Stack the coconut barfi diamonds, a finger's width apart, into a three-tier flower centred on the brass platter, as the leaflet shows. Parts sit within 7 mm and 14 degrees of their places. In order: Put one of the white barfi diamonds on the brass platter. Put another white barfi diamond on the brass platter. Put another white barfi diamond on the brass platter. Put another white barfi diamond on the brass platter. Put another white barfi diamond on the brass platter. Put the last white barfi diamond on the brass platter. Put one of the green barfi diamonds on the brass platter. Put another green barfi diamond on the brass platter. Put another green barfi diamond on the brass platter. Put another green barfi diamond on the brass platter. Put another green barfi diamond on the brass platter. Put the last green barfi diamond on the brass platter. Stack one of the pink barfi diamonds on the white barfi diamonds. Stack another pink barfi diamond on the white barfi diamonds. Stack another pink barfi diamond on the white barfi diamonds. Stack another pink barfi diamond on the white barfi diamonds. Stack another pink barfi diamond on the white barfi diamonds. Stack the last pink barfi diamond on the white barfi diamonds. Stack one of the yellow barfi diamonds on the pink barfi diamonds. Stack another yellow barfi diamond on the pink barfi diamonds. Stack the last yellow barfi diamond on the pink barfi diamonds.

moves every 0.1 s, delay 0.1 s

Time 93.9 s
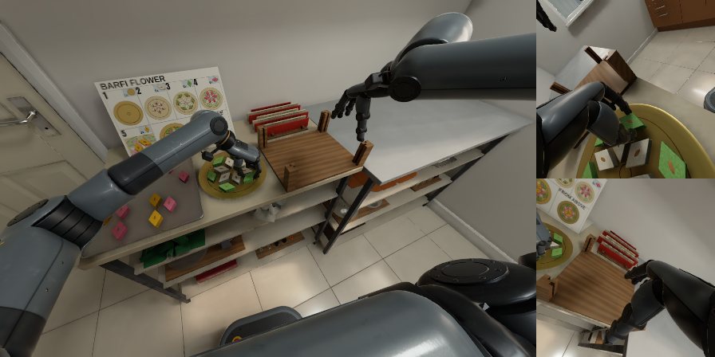C548 R554572363500600499475501597096t517487622i529606623m506607625r482607621e604507262 L484618361500600500401500490015t517476624i525434625m506456565r487458558e408575289

L500505500
L500505500
L500506499
L500505499
L500503500
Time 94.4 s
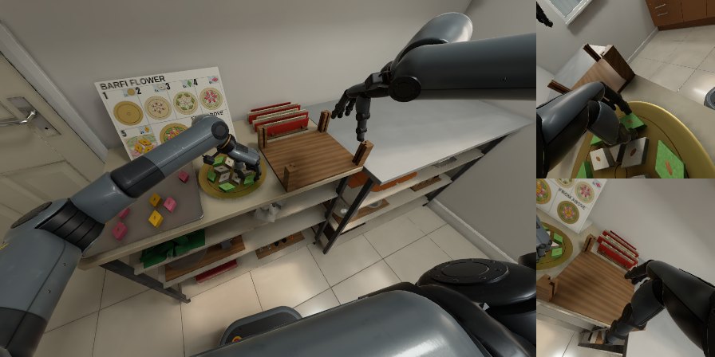C548 R554572363500600499475501597096t517487622i529606623m506607625r482607621e604507262 L484621361500600500401500489015t517476624i525434625m506456565r487458558e408577289

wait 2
Lt501492499
Lt501496499i500504499
Lt500500499i500499500
L500501500t500501500
Lt500501500i500498500
L500498500t500502500i500498500
L500494500t500503500i500497500
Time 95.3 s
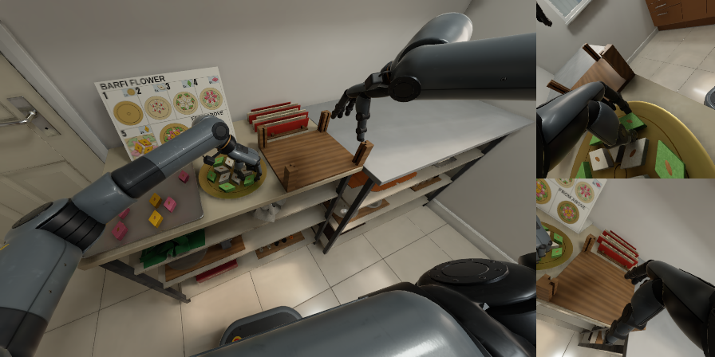C548 R554572363500600499475501597096t517487622i529606623m506607625r482607621e604507262 L484621361500600500401500489018t517479624i525432625m506456565r487458558e409577289

L499487499t500508500i501491500m500501504r500501504
L495482498t500509500i501489500m500500506r500501505
L479481493t500506500m500501507r500501506
L461485488t500502500m500500506r500500505
L452491484
